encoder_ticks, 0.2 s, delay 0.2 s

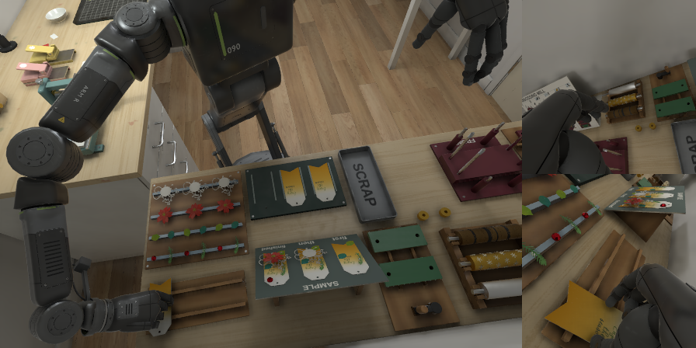R joints 73 61 -101 44 142 -72 -106, 456 -501 31, 0 0 -100, 29 96 0, 24, tips 15 19 124, 15 73 125, 6 44 65, -10 41 58, -22 41 52. L joints 105 53 -70 114 79 -97 58, 441 211 401, 0 0 -100, -100 0 0, 96, tips 15 12 123, 21 -106 124, 4 -106 125, -13 -107 122, -28 -104 102. Torso joints 375. Base. Camera 664 -251 747, -48 18 -86, 49 87 -9
2881,2737,901,2552,3666,1229,843,24,15,19,124,15,73,125,6,44,65,-10,41,58,-22,41,52,3244,2648,1254,3342,2945,941,2709,96,15,12,123,21,-106,124,4,-106,125,-13,-107,122,-28,-104,102,375,0,0,2048

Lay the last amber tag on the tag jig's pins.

2944,2919,900,2885,3573,1316,993,9,15,24,123,15,68,124,6,45,64,-10,41,58,-21,41,53,3245,2648,1254,3343,2946,941,2709,96,15,12,123,21,-106,124,4,-106,125,-13,-107,122,-28,-104,102,375,0,0,2048
